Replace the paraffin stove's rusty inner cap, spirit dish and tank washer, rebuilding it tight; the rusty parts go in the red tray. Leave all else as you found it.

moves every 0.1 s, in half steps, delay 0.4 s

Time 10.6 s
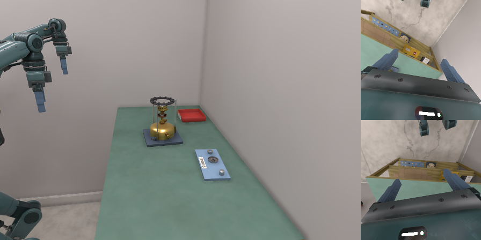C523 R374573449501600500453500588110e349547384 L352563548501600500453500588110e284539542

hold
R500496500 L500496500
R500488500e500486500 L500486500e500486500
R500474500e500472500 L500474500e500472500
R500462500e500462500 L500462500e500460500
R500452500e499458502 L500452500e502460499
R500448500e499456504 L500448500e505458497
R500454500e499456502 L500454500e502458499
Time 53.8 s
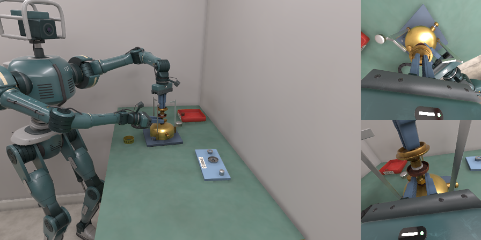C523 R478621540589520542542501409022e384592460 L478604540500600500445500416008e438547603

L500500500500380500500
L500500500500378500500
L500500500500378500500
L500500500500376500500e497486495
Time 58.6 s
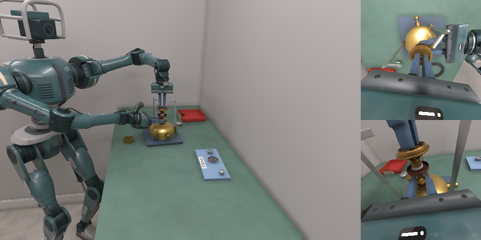C523 R478621540589520542542501409022e385592460 L478604540501600500401501486008e438549604

L500500500500376500500
L500500500500376500500
L500500500500378500500
L500500500500378500500e497486497
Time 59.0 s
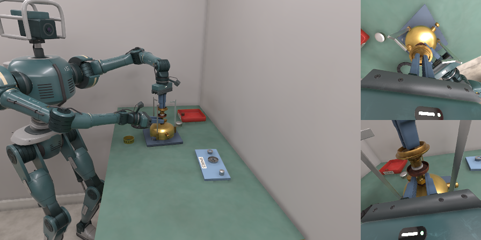C523 R478621540589520542542501409022e384592460 L478604540500600500449500414008e438547603

L500500500500378500500
L500500500500378500500
L500500500500378500500
L500500500500378500500e497486497
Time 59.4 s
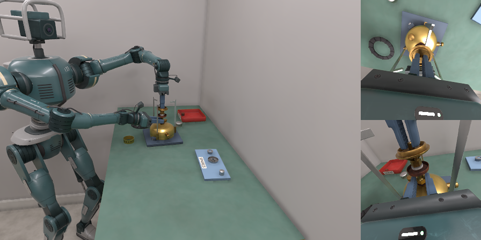C523 R478621540589520542542501409022e385592460 L478604540500600500535500406008e437545603

L500500500500378500500
L500500500500386500500
L500500500500426500500
L500500500500472500500
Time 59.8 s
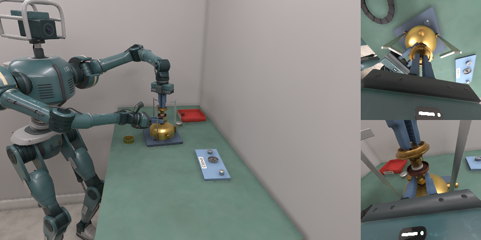C523 R478621540589520542542501409022e385592460 L478604540500600500595500469008e437543602

hold
hold
L500500500500550500510
L500500500500600500506e502506501
